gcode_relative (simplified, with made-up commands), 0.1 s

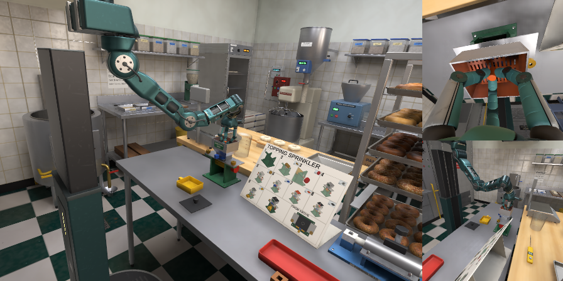R 605 -64 224, -7 8 -99, -65 -76 -1, 10, tips 0 -14 152, 11 7 152, -11 7 152. Base. Camera -288 -886 634, 65 69 -32, 74 -67 6

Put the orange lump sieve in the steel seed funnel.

G91 G1 X-0.1 Y0.0 Z-0.5 A0.0 B0.0 C0.0 S0.0
M100 (thumb) 0.0 -7.1 4.4
M100 (index) 9.2 4.5 7.2
M100 (middle) -9.0 6.0 7.0
